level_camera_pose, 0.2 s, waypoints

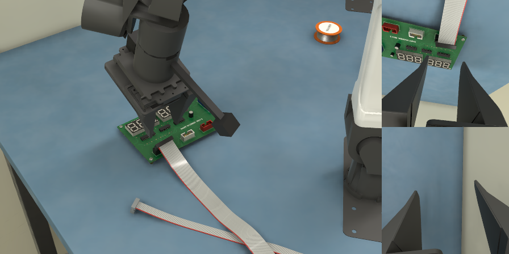R 167 416 1101, -60 79 -13, -67 -42 61, 75. L -41 516 567, -19 94 29, -80 3 -60, 44. Camera 584, 0 68 74, 100 0 0
R542604525440579487433458561075 L490629392481594529420503440044

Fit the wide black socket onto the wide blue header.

L490631392476589540419504442044
